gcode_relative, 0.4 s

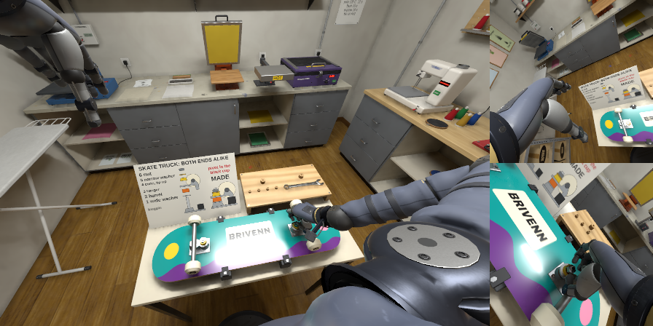R 324 -376 957, 0 0 -100, 99 14 0, 15, tips 17 26 106, 17 68 108, 6 43 74, -10 40 66, -21 39 60. L 469 50 1504, 0 0 -100, -100 0 0, 96, tips 15 12 123, 21 -106 124, 4 -106 125, -13 -107 122, -28 -104 102. Base. Camera 124 -37 1628, 63 -33 -70, -46 -89 0

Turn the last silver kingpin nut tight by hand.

T1 G91 G1 X0.0 Y0.0 Z0.0 A0.0 B0.0 C0.0 S8.0
T1 M100 (thumb) 1.2 5.1 0.0
T1 M100 (index) 1.2 -5.4 -0.2
